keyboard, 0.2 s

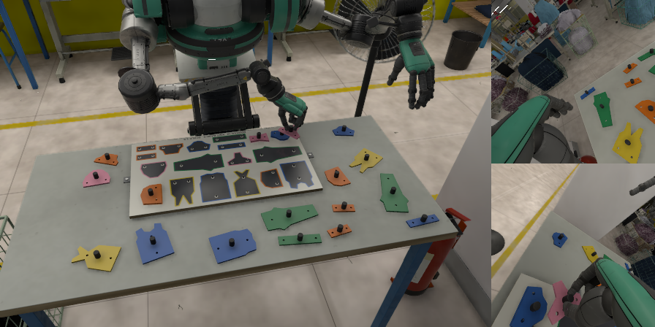R 144 719 953, 1 100 -1, 100 -1 -2, 2, tips 15 34 124, 16 58 125, 6 44 65, -10 41 57, -21 40 52. L 423 556 890, -1 100 0, -26 -1 96, 96, tips 15 12 123, 21 -106 124, 4 -106 125, -12 -107 122, -28 -104 102. Base. Camera 783, 0 68 74, 100 0 0

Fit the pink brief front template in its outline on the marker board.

R> a45 s24 q14 x2 middle 0 1 -1 ring -1 1 0 little 0 1 -1
